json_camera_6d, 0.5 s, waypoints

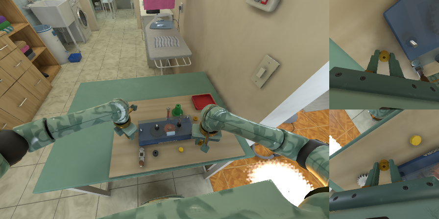R 169 155 575, 0 62 78, -99 -10 8, 24. L -177 133 615, -1 64 77, 79 48 -39, 24. Base. Head -10 51. Camera 602, 0 -63 -78
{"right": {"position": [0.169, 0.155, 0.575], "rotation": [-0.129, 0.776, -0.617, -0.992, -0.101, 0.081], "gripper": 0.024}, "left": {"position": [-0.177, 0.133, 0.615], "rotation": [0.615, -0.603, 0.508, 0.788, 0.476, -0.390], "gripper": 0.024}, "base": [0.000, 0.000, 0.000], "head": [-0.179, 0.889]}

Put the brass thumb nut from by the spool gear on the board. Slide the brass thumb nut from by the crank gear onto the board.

{"right": {"position": [0.173, 0.182, 0.597], "rotation": [-0.551, 0.652, -0.520, -0.835, -0.429, 0.346], "gripper": 0.000}, "left": {"position": [-0.178, 0.145, 0.628], "rotation": [0.750, -0.504, 0.429, 0.662, 0.579, -0.476], "gripper": 0.000}, "base": [0.000, 0.000, 0.000], "head": [-0.180, 0.889]}
